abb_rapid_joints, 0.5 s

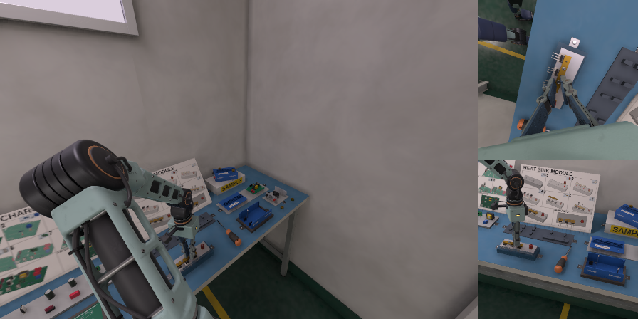R joints -1 41 -47 114 43 44 1, 389 -263 919, 0 0 -100, 95 30 0, 13. Torso joints 400. Base. Camera -34 55 1569, 46 -78 -42, -86 -50 0
MoveAbsJ [-0.9,40.7,-46.7,113.8,42.7,44.2,1.2], vmax, fine, tool0;
g_MoveTo 13.5;
Set_torso [399.6];
Set_base [0.0,0.0,0.0];

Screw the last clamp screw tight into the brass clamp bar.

g_MoveTo 0.4;
Set_base [0.0,0.1,0.0];
